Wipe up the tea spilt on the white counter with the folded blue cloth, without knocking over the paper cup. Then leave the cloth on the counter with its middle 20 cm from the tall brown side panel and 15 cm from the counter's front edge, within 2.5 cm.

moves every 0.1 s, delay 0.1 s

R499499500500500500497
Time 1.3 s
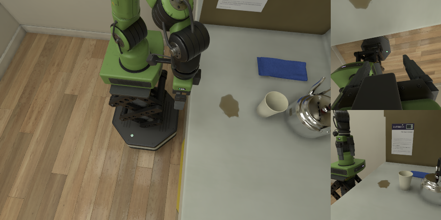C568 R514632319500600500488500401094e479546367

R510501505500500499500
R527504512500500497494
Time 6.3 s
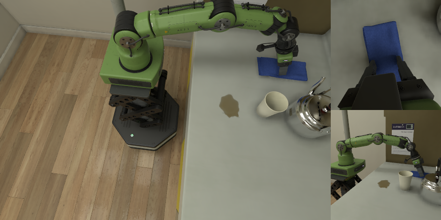C568 R636673374544590494485501401059e547607379

R497503499500500501490
hold
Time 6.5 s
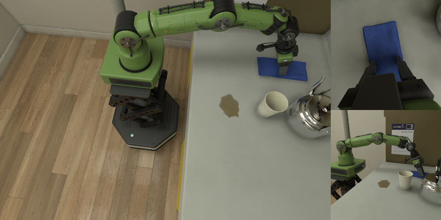C568 R636673375544590494485501401049e547606380

R496502498499500501490
R496502498499500501490
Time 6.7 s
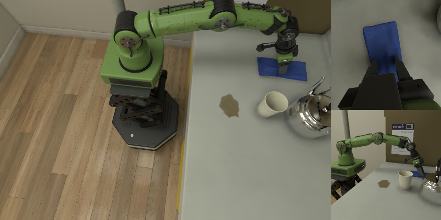C568 R636673375544590494485501401049e547606379

R496502499500500500490
R496502499
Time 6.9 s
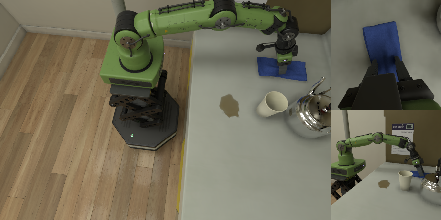C568 R636673375544590494485501401039e546605379

R496502498499500501490
R496502499499500501490
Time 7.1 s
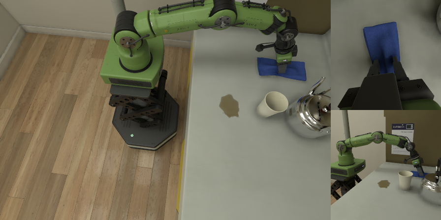C568 R635673375544590494485500401029e546604379

R497502499500500501490
R496502499500500501490
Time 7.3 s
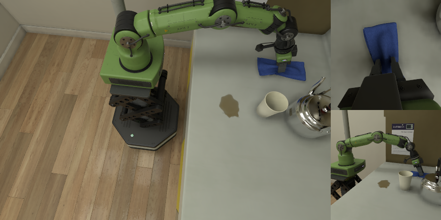C568 R635673375544590494485500401020e546604379

R496501498500501501490
R495499498499501501490
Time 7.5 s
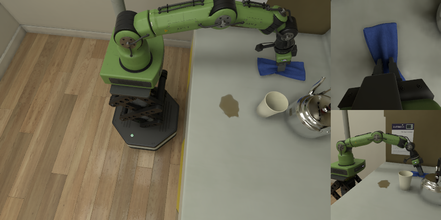C568 R635673375544590494484501401010e546603379

R490490497499500500495
R482481495500500500495
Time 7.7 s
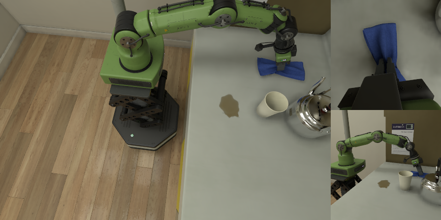C568 R633672374544590493484500401007e545600379

R468476492
R455479491
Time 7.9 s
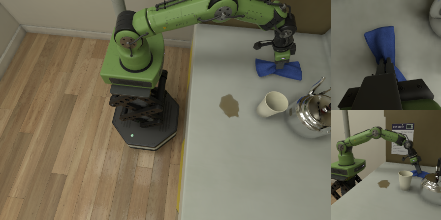C568 R627667373544590493484500401007e541590378

R447487490
R445496489
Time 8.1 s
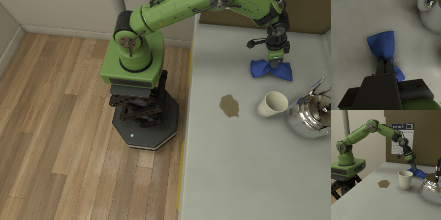C568 R616664371544589493484500401007e534578375

R445500489
R445500490500501501500
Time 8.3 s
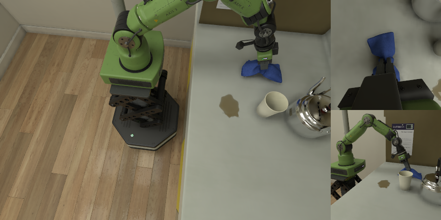C568 R604664368544589493484500401007e528571373

R445500489
R445500489
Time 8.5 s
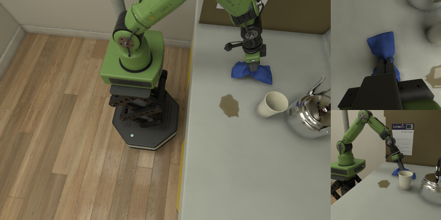C568 R593665366544590492483500401007e522565372

R446501489
R448502489
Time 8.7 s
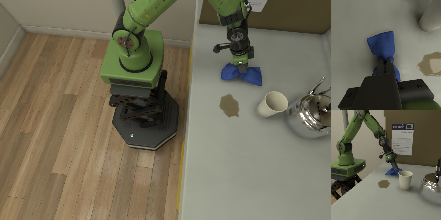C568 R581665364544590492483500401007e516560371

R455508489
R465515488
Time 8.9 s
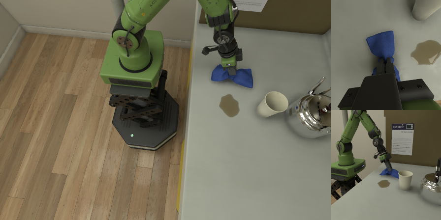C568 R571666361544590492483500401007e512558370

R476518489
R484517491
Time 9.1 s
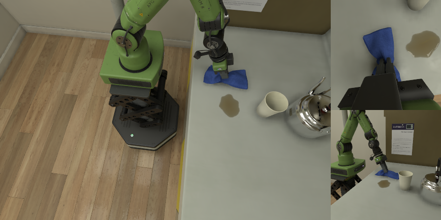C568 R566671359543590492483500401007e513559367

R491509495
R496503498500501500500
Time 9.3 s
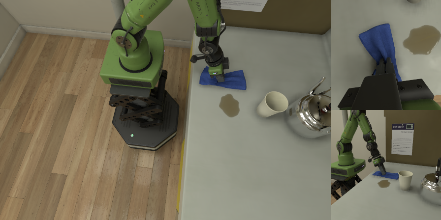C568 R564673358544590492483500401007e514560366

R498500499
hold
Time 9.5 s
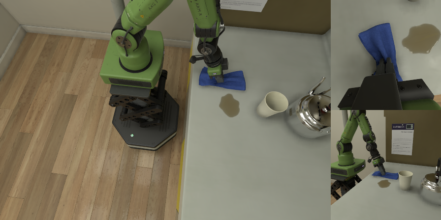C568 R564673358544590492483500402007e514560366

R498500498
R497501489
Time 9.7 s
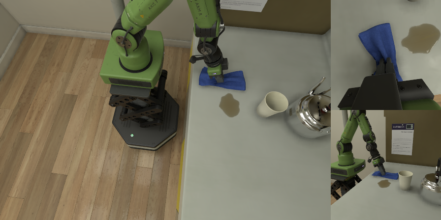C568 R564673358544590492483500402007e514560366

R495501479
R494501472
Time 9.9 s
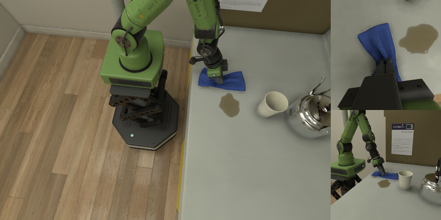C568 R563673354544590492483500402007e514560363

R494502469
R493502468
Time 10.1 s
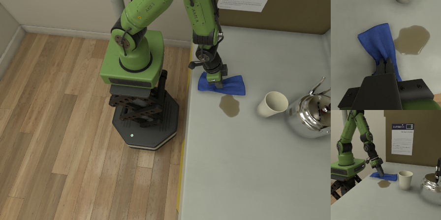C568 R562673348544590492483500402007e512560360

R493502467
R494502467
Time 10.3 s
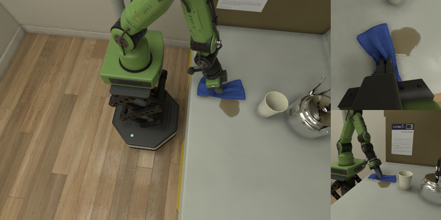C568 R561673341544590492483500402007e511561355

R494502468
R494502467
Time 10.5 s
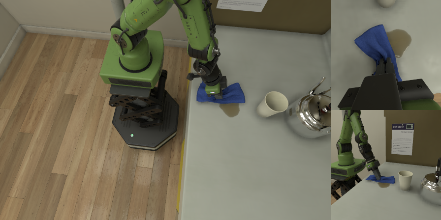C568 R560673334544590492483500402007e510562352

R494502467
R493502467
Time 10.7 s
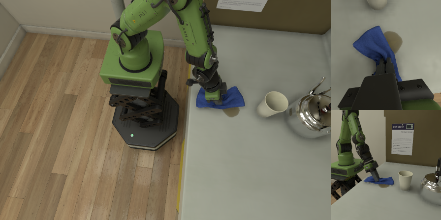C568 R559673328544590492483500402007e509563348

R493502467
R493502467
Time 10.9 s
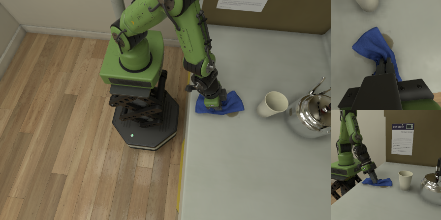C568 R558673321544590492483500402007e508564345

R494502467
R495502468
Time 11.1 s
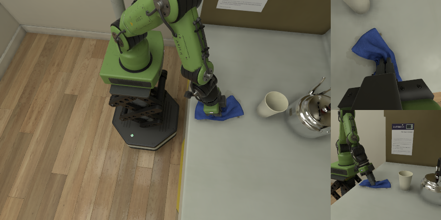C568 R556673314544590492483500402007e507565341

R498502471
R505502481
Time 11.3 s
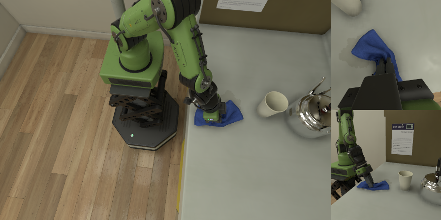C568 R556673308544590492483500402007e506567338

R511502493
R513502511
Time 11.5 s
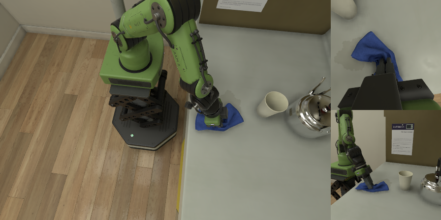C568 R558673306543590492482500402007e507568338

R511502525
R509502534
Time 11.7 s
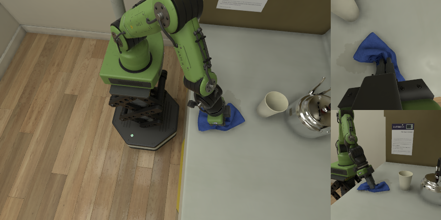C568 R561673311544590492482499402007e508567340

R507502537
R506502538
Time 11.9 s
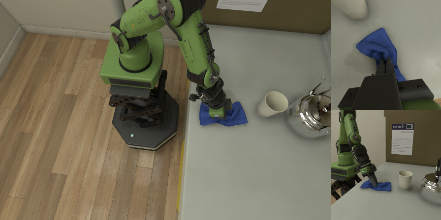C568 R562673318544590491482499402007e510565344

R505502538
R506502538
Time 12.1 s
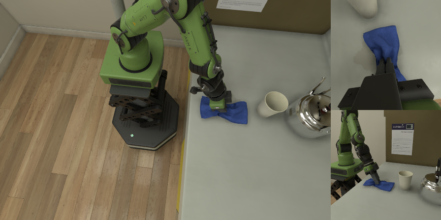C568 R563673324544590491482499402007e510565346

R506502537
R506502537
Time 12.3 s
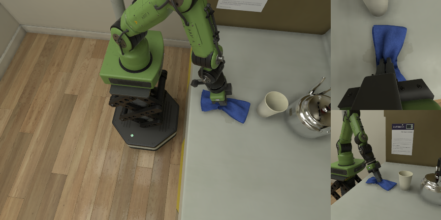C568 R564673333544590491482499402007e512563352

R506502538
R505502538
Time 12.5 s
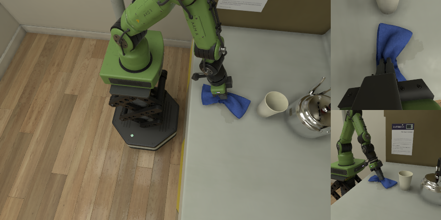C568 R566673341544589491482499402007e514562357

R505502537
R506502537
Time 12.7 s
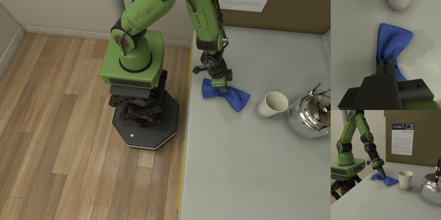C568 R567673349544590491482499402007e515562361

R506502537
R505502536
